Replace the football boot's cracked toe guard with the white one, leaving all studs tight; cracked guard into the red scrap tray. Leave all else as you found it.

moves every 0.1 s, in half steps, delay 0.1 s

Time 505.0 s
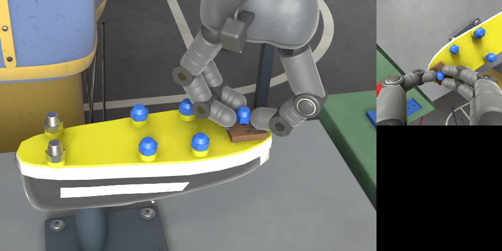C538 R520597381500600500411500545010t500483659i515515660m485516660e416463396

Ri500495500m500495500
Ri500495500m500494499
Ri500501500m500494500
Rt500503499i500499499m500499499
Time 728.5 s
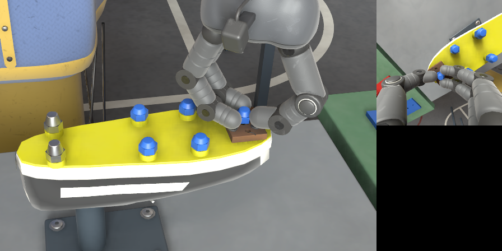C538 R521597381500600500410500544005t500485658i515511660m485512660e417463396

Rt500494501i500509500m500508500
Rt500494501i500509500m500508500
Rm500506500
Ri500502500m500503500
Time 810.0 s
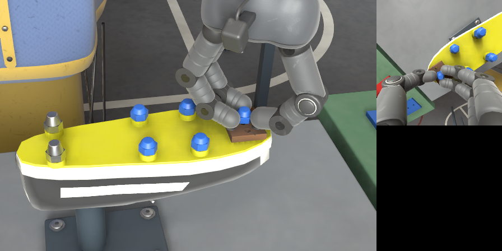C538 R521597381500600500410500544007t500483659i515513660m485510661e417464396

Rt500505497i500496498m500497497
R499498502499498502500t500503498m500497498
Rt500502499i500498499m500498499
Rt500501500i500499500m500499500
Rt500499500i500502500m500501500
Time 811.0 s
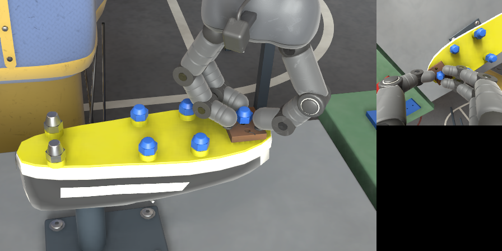C538 R521597381499600500410500544014t500480658i515516660m485515660e417463397

Rm500504500
hold
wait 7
R500496500498502499500t500505500i500496500m500496500
Rt500506500m500495500
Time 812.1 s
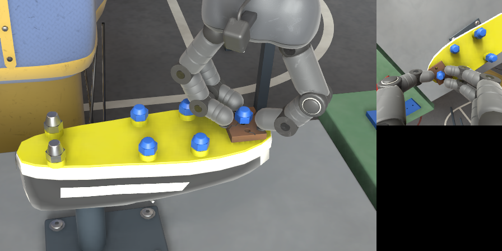C538 R521597381500600500410500544018t500479658i515519660m485520660e417463397

R499498502500502500500i500495500m500495500
Rt500504500i500495500m500495500
Ri500495500m500495500
Rt500498500i500495500m500495500
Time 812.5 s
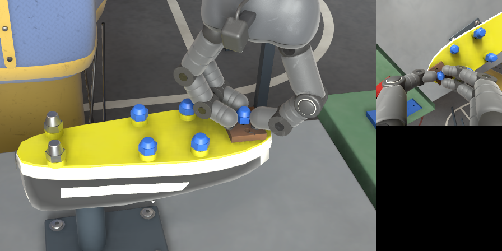C538 R521597380500600500411500545008t500484659i515514660m485515660e417464397

Rt500497500i500495500m500495500
Ri500501500m500494499
Rt500501500i500500499m500499499
R502498501500498500500t500503499i500499499m500498498
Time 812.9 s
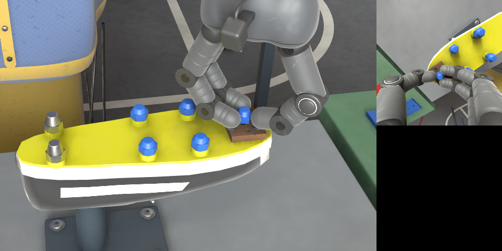C538 R520597381500600500411500545007t500482659i515512660m485511661e417463397

Rt500505498i500497499m500497498
R502498501500498500500
Rt500501499i500500499m500500499
R499496502t500496500i500505500m500505499
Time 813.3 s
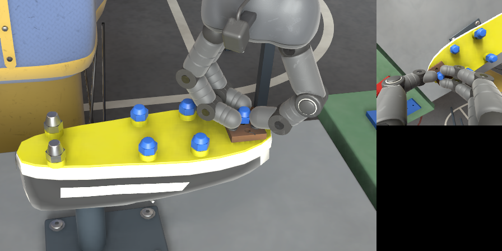C538 R521597381500600500410500543004t500485658i515511660m485512660e417463397

Rt500494501i500509501m500508500
Rt500494501i500509501m500508500
R500498503
Ri500502500
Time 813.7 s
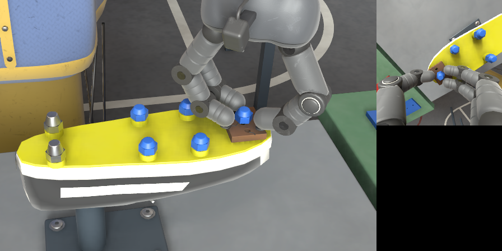C538 R521597381500600500410500544019t500478659i515520660m485520660e417463397

hold
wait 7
R499498502500502500500t500506500i500495500m500496500
Rm500495500
Rt500506500i500495500m500495500
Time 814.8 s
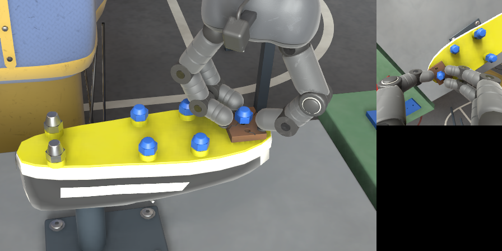C538 R521597381500600500410500544019t500479659i515520660m485520660e417463397

Rt500504500i500495500m500495500
Rt500503500i500495500m500495500
Rt500498500i500495500m500495500
Ri500494500m500495500
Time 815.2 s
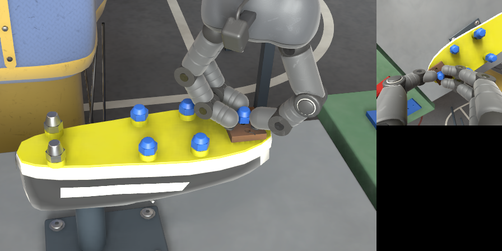C538 R521597381500600500410500544006t500485659i515513661m485514660e417463397

Ri500499499m500494499
Rt500501499i500499499m500498499
Rt500503498i500498498
R502498501500498500500t500505498i500496498m500498498
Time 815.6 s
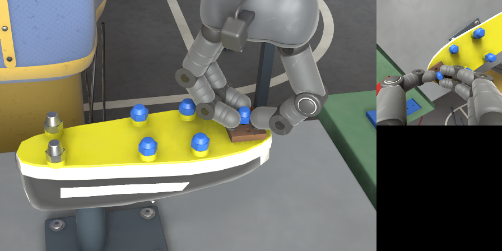C538 R520597381500600500410500544006t500483659i515511660m485511661e417464397

Rt500504498i500497498m500497498
Rt500501500i500499500m500499500
Rt500497500i500501500m500501500
Rt500496500i500503500m500502500
Rt500495500i500504500m500503500
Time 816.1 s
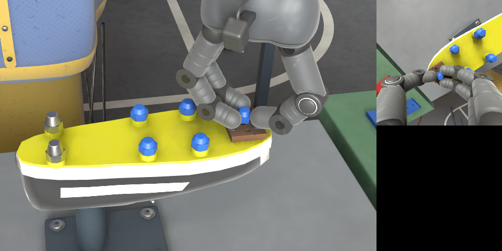C538 R521597381500600500410500544008t500482658i515511660m485513661e417463397

Rt500495500i500505500m500504500
Ri500510500m500509500
Rt500499500i500507500
Rm500504500
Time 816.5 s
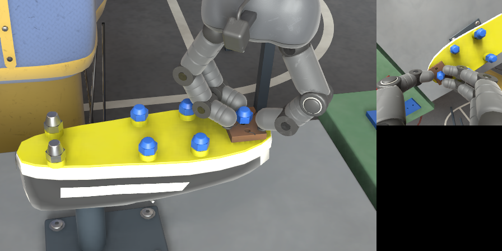C538 R521597381500600500410500544020t500478658i515520660m485520660e417463397

Ri500501500
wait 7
R499498502500502500500t500504500i500496500m500495500
Rt500505500i500495500
R500498503500502500500i500495500m500494500
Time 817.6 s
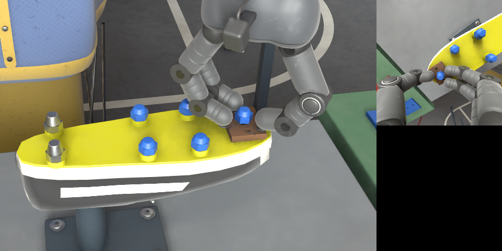C538 R520597380500600500410500544017t500480658i515519660m485519661e417464396

Rt500503500i500495500m500494499
Rt500503500i500495500m500494500
Rt500503500i500495500m500495500
Rt500501500i500495500m500495500
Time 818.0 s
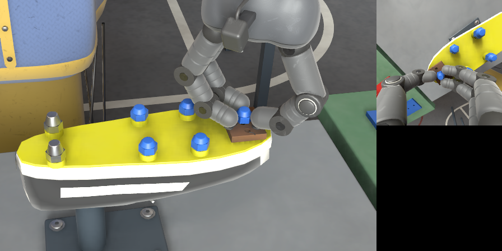C538 R521597381500600500411500545008t500484659i515514660m485513660e417464396

Ri500499499m500499499
Rt500501498i500499498m500498498
R499500502500498500500t500504498i500498498m500497498
Rt500504497i500497498m500496497
R499498502500498500500t500503498i500498499m500497498
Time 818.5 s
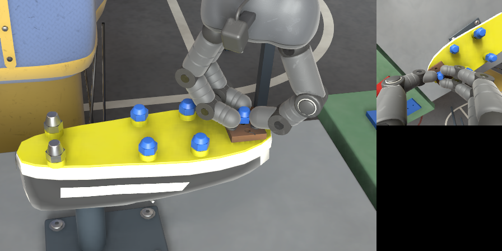C538 R521597381500600500410500544004t500485658i515511659m485511660e417464396

Rt500501500i500499500m500499500
Rt500499500i500501500m500501500
Rt500497500i500503500m500503500
Rt500496500i500504500m500504500
Rt500495500i500505500m500505500
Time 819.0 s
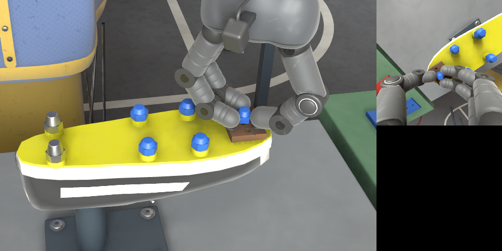C538 R520597381500600500410500543008t500483658i515513659m485513660e417464396

Ri500507500m500509500
Rm500507500
Rm500504500
hold
